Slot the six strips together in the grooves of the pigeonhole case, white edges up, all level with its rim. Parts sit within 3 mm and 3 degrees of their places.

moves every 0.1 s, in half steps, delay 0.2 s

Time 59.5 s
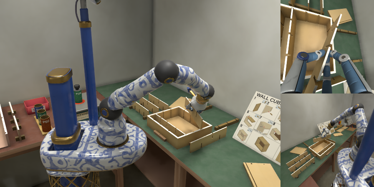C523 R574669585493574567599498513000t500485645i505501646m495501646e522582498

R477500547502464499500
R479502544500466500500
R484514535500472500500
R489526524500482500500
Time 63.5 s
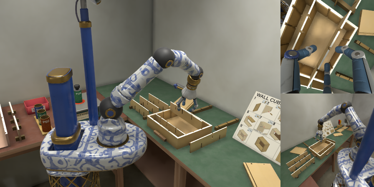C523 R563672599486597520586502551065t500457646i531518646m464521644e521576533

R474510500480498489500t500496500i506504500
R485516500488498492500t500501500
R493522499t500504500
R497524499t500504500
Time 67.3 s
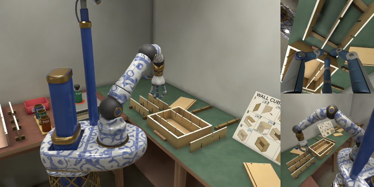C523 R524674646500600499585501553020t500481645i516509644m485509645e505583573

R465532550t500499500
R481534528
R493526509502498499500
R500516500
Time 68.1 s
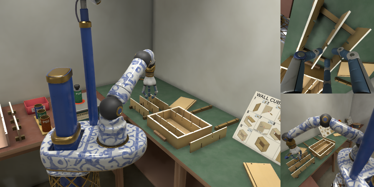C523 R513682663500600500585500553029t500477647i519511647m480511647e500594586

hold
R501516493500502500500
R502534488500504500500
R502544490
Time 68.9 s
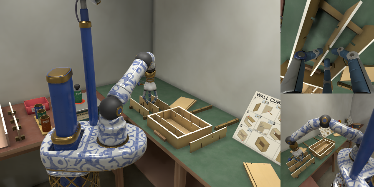C523 R514692661500600500586500552027t500479647i519511647m481511647e501596587

Rt500504500i496497500m505497500
Ri495498500
Rt500506497i493496496m507496496
Rt500513493i484491490m516491489
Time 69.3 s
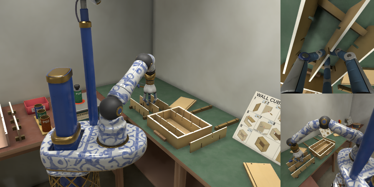C523 R514695661500600500586500552014t500486647i514507647m487507647e501598588

Rt500521487i476486482m524485481
Rt500523486i478485483m522485483
Ri479486483m522486482
Rt500522486
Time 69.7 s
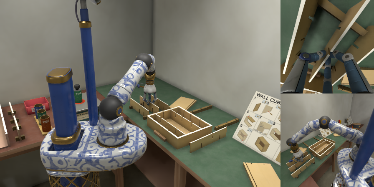C523 R514695661500600500586500552001t500489645i505505643m495505643e501598588

hold
hold
R500480500e504494494
R500458500
R502432499
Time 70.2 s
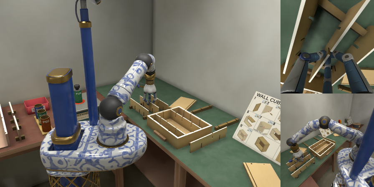C523 R514694661500600500586500552001t500489645i505505643m495505643e501598588

R502412495500498500500
R511404480500490500500
R521412463500480500500
R533440445498470501500
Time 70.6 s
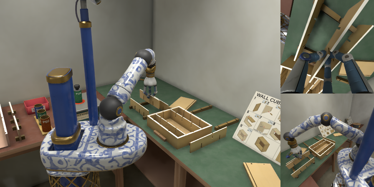C523 R514679660501600500585499553001t500489645i505505643m495505643e501592584

R540472435498464501500
R543492432498460501500
R542498430500460500500
R544500429500462500500
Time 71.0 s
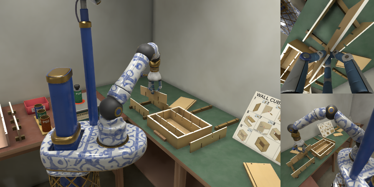C523 R521669648501600500571499570001t500489645i505505643m495505643e503582574

R544498429498462501500
R543498432498462501500e527484447
R541498433498462501500
R542500430498462501500
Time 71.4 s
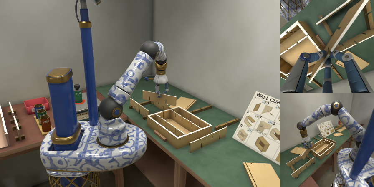C523 R531669633500600500548499588001t500489645i505505643m495505643e508576562

R541500433500462500500
R541500433500462500500
R542500430498460501500
R542498430498460501500
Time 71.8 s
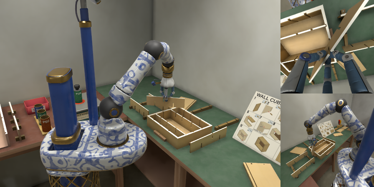C523 R539669619500600501521499598001t500489645i505505643m495505643e512573550

R544498429498462501500
R543500432500462500500
R543500432500462500500
R541500433498462501500
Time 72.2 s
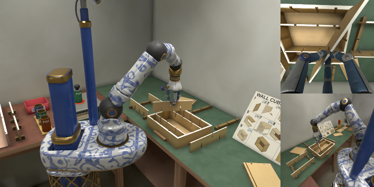C523 R548669604500600500493500600001t500489645i505505643m495505643e515571540

R541500433498462501500
R541500433498462501500
R538502436499464498500
R529514451499472498500
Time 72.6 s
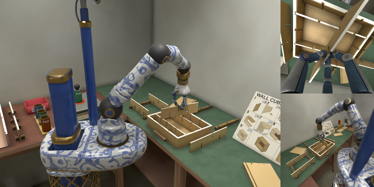C523 R557669589499600500465500594001t500489645i505505643m495505643e517571530

R519526468500482500500e517516478
R509528485e517518488
R502524495
R500514500
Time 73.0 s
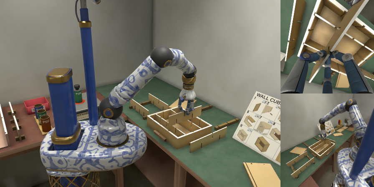C523 R563673580499600500449500586001t500489645i505505643m495505643e519573522

R501508502499500498500
R500502500
hold
hold
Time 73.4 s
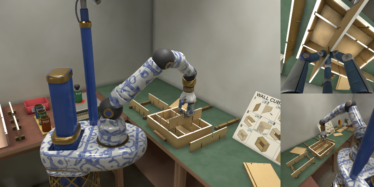C523 R563676580500600499448501586001t500489645i505505643m495505643e521575522

hold
R499504503498500501500
R499510503496502502500
R499514503
R499512503
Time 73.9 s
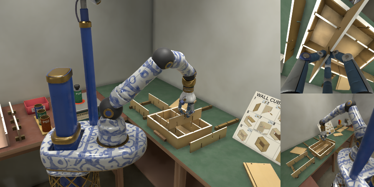C523 R563676580500600499449501586001t500489645i505505643m495505643e521575523

R500512500
R500512500
R500512500
R500510500
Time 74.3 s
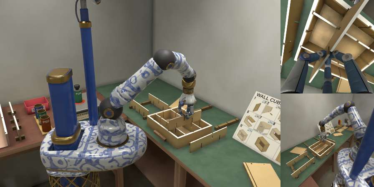C523 R563679581499600498449502586001t500489645i505505643m495505643e523577524

R500508500
R500506500
hold
hold
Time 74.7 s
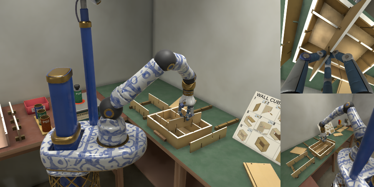C523 R563681581499600498449502586001t500489645i505505643m495505643e523578524

hold
R497502499t500511494i489493492m511492492
R497500499t500501500i499500500m501500500
R498490494499500498500t500499500i501500500m499500500
R496478491t500499500i501501500m499501500
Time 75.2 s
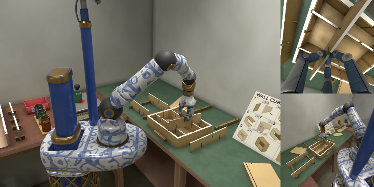C523 R563682581499600498449502586002t500489646i505505643m495505643e524578524

R495472489t500499499i501500499m499500499
R497472488497498499500t500498499i502501499m499501499
R497470488t500490500i510504501m490505501
R494472487t500485501i519509503m481508502
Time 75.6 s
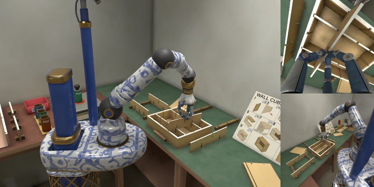C523 R562677579500600497449503586007t500486646i508507643m492507644e521575523

R494474485499500498500t500482501i520510503m477511502
R494476481t500482501i519510502m480510502
R492484477t500482500i517509501m484509501
R491492473t500482500i516509500m485508501
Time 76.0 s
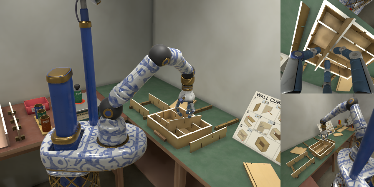C523 R561672576502600496449504586046t500469647i526516646m473516646e517571521

R492502475t500486500i513507500m488507500
R492510477
R496516485
R498520494i502501500m498501500
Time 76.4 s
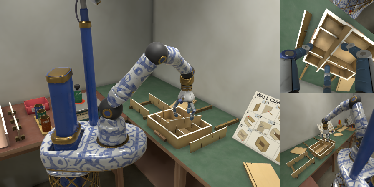C523 R559671571502600496449504586086t500448647i544525647m456525647e513569519

R500524500
R500526500
R500530500
R500536500499500498500i500501500
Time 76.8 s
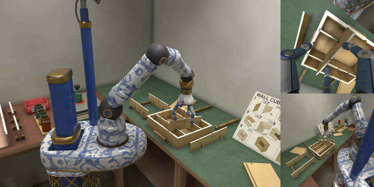C523 R559675569501600496448504586091t500446647i546526647m454527647e514569518

R501536502
R500534500
R500532500
R500528500
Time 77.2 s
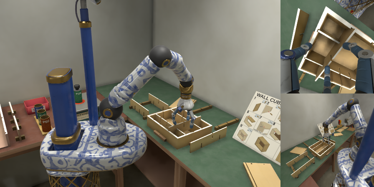C523 R559682569502600495448505586092t500446647i547527647m454527647e518572519

R499522498
R499518498
R500514500
R500514500
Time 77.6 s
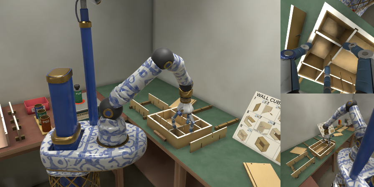C523 R559688569502600496448505586092t500446647i547527646m453527646e520574520

Ri500500501
hold
hold
R501494497i499500501
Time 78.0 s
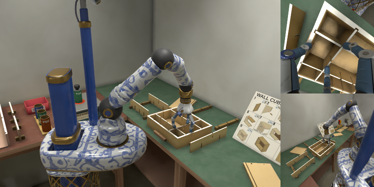C523 R559688569502600497448504586092t500446647i547527646m453526646e521575520

R500474500t500502500i496498501m504499501e489490496
R498442510498504501500t500508499i492496500m509496500
R493422525497512503500t500511500i490494500m510494500
R486438549496522506500t500512500i490494500m510494500
R481464571496530511500t500512500i490494500m510494500
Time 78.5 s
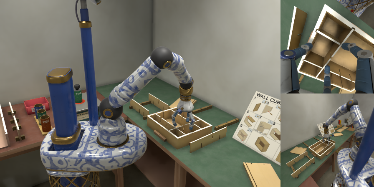C523 R559682570501600496450504586085t500449647i544525647m457525647e518573519

R478484581497534512500t500512500i489494500m510494500
R478496581497536514500t500512500i489494500m510494500
R478500581497536514500t500512500i489494500m510494500
R478502581499536513500t500503499i496498499m504498499
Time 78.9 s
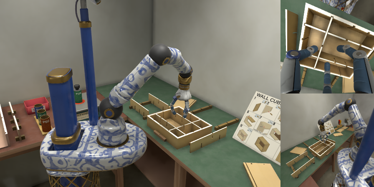C523 R555673583494600494467504594056t500465647i531518647m469518647e518573527

R478502581501536513500t500511496i486492494m514492494
R477502579501536513500t500503500i497498500m503498500
R478502581502536514500t500505499i494496498m506496498
R478502581504536514500t500512495i485491493m514492493
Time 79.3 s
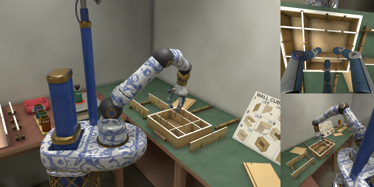C523 R550673600483598495493504600033t500475645i520512645m479512645e523579539

R479500579505536511500t500500501i500500501m500500501e510530535
R477500579505536511500t500504499i495497498m505497498
R477502579507536512500t500492504i510506505m491505505
R477502579507536512500
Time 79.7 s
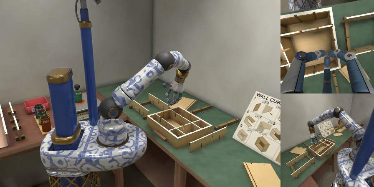C523 R545673618473596503520503598009t500485643i509505642m490506641e525586549

R477500579507536512500
R477500579509536511500
R477500579510536509500
R477500579510536509500
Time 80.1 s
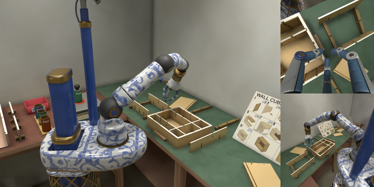C523 R540674635467593514545502590027t500478647i518510646m482510646e526592557

R477500579510536509500
R477502577510536509500
R477502577512536508500
R478502577513534505500
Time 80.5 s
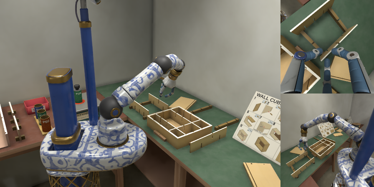C523 R535674653466590529567501575028t500477647i519511646m481511646e524595564

R482516564511530504500
R486532548508524503500
R491534525507512501500
R498528510504504500500
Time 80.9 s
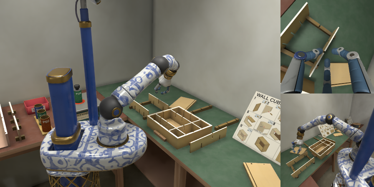C523 R530675669470585543583501556029t500477647i519511646m481511646e521598570

R501516502
R500508500
hold
hold
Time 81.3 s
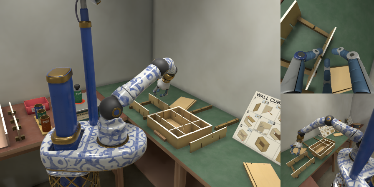C523 R529681673472584546586500552029t500477647i519511646m481511646e521601572

hold
R500518500
R500536500
R500548500
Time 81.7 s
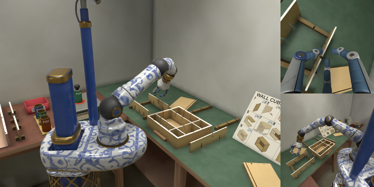C523 R529682673472584547586500552029t500477647i519511646m481511646e521601572

R500550500t500503500i498499500m502499500
R500544500t500506500i496498500m507496500
R500532500m506497500
R500518500t500506500i496498500
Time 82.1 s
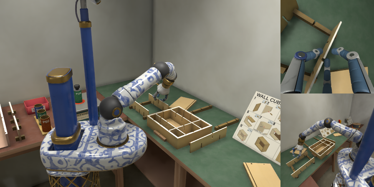C523 R529692673472584546586500552026t500479647i518511647m482510646e523606573

Rt500505500i496497500m504498500
Ri496497500
Rt500503498i496498498m503498498
Rt500512494i486492492m514492492
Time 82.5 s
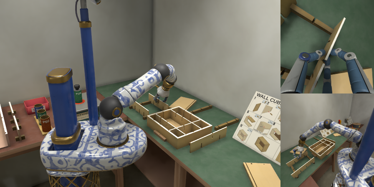C523 R529695673472584547586500552013t500486647i514508647m488507647e523608574

Rt500520488i477487483m523486483
Rt500523485i477485481m524485480
Ri479486482m520485483
Rt500522487i479486483m521486482
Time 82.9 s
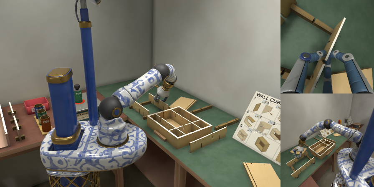C523 R529695673472584547586500552001t500489645i506505643m495505643e523608574

hold
hold
R502480499
R502458499
R499432498
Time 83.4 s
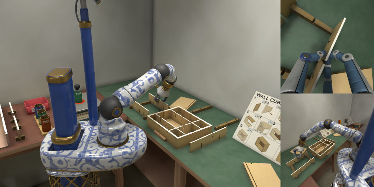C523 R529695673472584546586500552001t500490645i506505643m495505643e523608574

R500414496500502500500e490452481
R502406484500512500500m521485482e488436468
R504410470500522500500
R507438456500530500500t500522486
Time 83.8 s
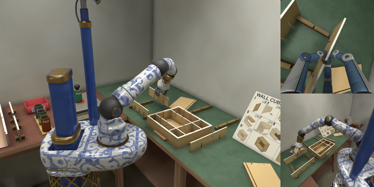C523 R530680672473584547586500550001t500490645i506505643m495505643e522601571

R510472448498534501500
R512492447498538501500
R512498447500538500500
R508498447500538500500
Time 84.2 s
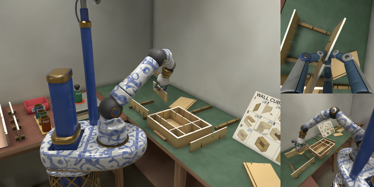C523 R532669663485584552596500529001t500490645i506505643m495505643e517585561

R509500446498538501500
R510500448498536501500
R510500448500538500500
R510498448500538500500
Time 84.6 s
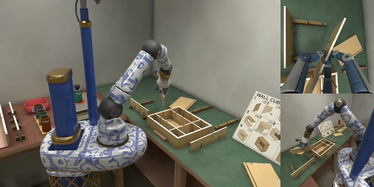C523 R534669652500584554600500501001t500490645i506505643m495505643e510573554

R510498448500538500500
R510500448498538501500
R510500448498538501500
R510498448500538500500
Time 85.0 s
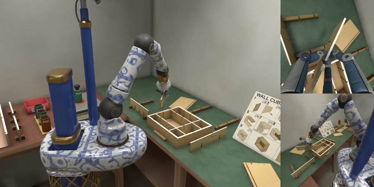C523 R537669640515583553596500473001t500490645i506505643m495505643e501566551

R510500448499538498500
R510500448497538499500
R509500450498538501500
R510500448498540501500
